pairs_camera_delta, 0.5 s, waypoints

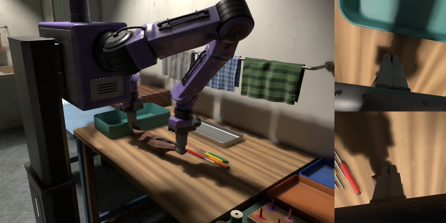R 49 138 1060, -6 96 27, -79 12 -60, 3. L -155 60 1283, 1 95 31, 79 -20 57, 3. Base. Camera 536, -1 -95 -32

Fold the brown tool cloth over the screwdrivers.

R: position x=+11 y=+4 z=-11 rotation rx=-0.3 ry=+0.0 rz=-0.3 grip=+1 | L: position x=-1 y=+0 z=+1 rotation rx=+0.3 ry=+0.0 rz=+0.2 grip=+1 | base forward=+0 left=+0 turn_left=+0.0
